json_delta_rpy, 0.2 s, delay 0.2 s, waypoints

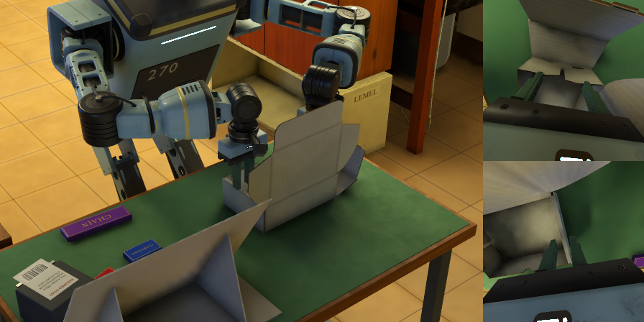R 524 -115 102, 0 -1 -100, -1 -100 1, 24. L 535 108 83, 1 -6 -100, 100 -3 1, 76. Base. Camera 1732 -1093 1145, -66 53 -54, 63 78 0

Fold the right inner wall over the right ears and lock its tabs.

{"right": {"position": {"x": 0.5, "y": 0.0, "z": -0.9}, "rotation": {"roll": 0.4, "pitch": 0.0, "yaw": 0.3}}, "left": {"position": {"x": -1.2, "y": 0.9, "z": -8.1}, "rotation": {"roll": 0.1, "pitch": 0.1, "yaw": 0.5}, "grip": 0.70}, "base": {"forward": 0.0, "left": -0.2, "turn_left": 0.0}}
